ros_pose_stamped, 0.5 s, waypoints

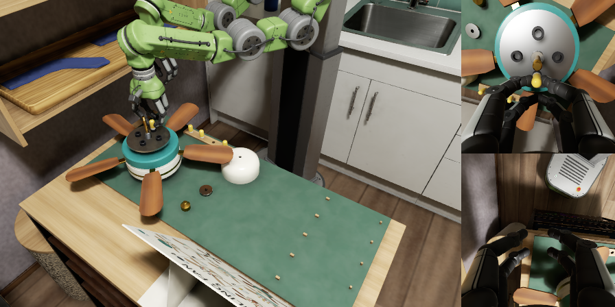R 460 -157 139, 0 0 -100, -45 89 0, 31, tips 18 -24 146, 18 23 146, -18 23 146, -18 -23 146. L 611 79 162, 2 1 -100, 61 -79 1, 8, tips 19 9 144, 18 -14 144, -18 -4 145, -18 4 146. Base. Camera 888 878 786, -41 -59 -69, -81 59 -3
right_pose: {position: {x: 0.4600, y: -0.1566, z: 0.1386}, orientation: {x: 0.232, y: -0.973, z: -0.001, w: 0.001}}
right_gripper: {position: 0.0311}
right_thumb: {thumb_x: 0.0182, thumb_y: -0.0238, thumb_z: 0.1463}
right_index: {index_x: 0.0184, index_y: 0.0233, index_z: 0.1461}
right_middle: {middle_x: -0.0184, middle_y: 0.0231, middle_z: 0.1461}
right_ring: {ring_x: -0.0184, ring_y: -0.0230, ring_z: 0.1461}
left_pose: {position: {x: 0.6114, y: 0.0794, z: 0.1616}, orientation: {x: -0.947, y: -0.321, z: -0.011, w: 0.001}}
left_gripper: {position: 0.0076}
left_thumb: {thumb_x: 0.0187, thumb_y: 0.0093, thumb_z: 0.1440}
left_index: {index_x: 0.0184, index_y: -0.0143, index_z: 0.1440}
left_middle: {middle_x: -0.0184, middle_y: -0.0042, middle_z: 0.1454}
left_ring: {ring_x: -0.0184, ring_y: 0.0043, ring_z: 0.1458}
base: {forward: 0.0000, left: 0.0000, turn_left: 0.000}

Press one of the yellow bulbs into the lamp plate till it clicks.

right_pose: {position: {x: 0.4631, y: -0.1561, z: 0.1375}, orientation: {x: 0.232, y: -0.973, z: -0.001, w: 0.002}}
right_gripper: {position: 0.0312}
right_thumb: {thumb_x: 0.0182, thumb_y: -0.0239, thumb_z: 0.1462}
right_index: {index_x: 0.0184, index_y: 0.0234, index_z: 0.1461}
right_middle: {middle_x: -0.0184, middle_y: 0.0228, middle_z: 0.1462}
right_ring: {ring_x: -0.0184, ring_y: -0.0231, ring_z: 0.1460}
left_pose: {position: {x: 0.6140, y: 0.0820, z: 0.1703}, orientation: {x: -0.947, y: -0.322, z: 0.006, w: 0.000}}
left_gripper: {position: 0.0000}
left_thumb: {thumb_x: 0.0185, thumb_y: -0.0276, thumb_z: 0.1168}
left_index: {index_x: 0.0184, index_y: 0.0379, index_z: 0.1008}
left_middle: {middle_x: -0.0184, middle_y: 0.0449, middle_z: 0.0949}
left_ring: {ring_x: -0.0184, ring_y: -0.0455, ring_z: 0.0941}
base: {forward: 0.0000, left: -0.0001, turn_left: 0.000}
